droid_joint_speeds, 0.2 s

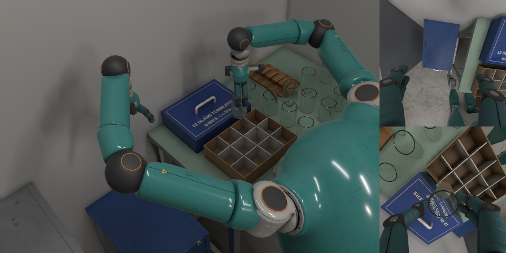R joints 103 61 -57 107 98 -103 -69, 471 -145 978, -1 0 -100, -76 65 1, 48, tips 0 -33 145, 12 32 147, -12 32 146. L joints 132 72 -89 84 -67 98 -49, 540 254 1075, 0 0 -100, 0 -100 0, 126, tips 0 75 145, 12 -74 147, -12 -74 147. Torso joints 412. Base. Camera -235 689 1968, 53 -45 -72, -70 -70 -8

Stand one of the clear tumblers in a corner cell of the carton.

[0.47, -0.51, -0.41, -0.10, 0.10, 0.18, 0.47, 0.74, 0.000, 0.000, 0.000, 0.000, 0.000, 0.000, 0.000, 0.000, 0.000, 0.03, 0.01, 0.01, 0.00, 0.00, 0.02, 0.00, 0.00, 0.000, 0.000, 0.000, 0.000, 0.000, 0.000, 0.000, 0.000, 0.000, -0.008, 0.000, 0.000, 0.00]
